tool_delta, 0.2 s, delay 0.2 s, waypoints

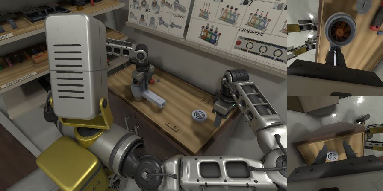R 269 552 435, 0 100 0, -74 0 -67, 50. L -42 562 687, 0 100 0, 74 0 67, 8. Base. Camera 683, -6 67 74, 100 9 0

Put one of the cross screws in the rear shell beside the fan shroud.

R500501500500500499500 L500500503500500500497 B500500500
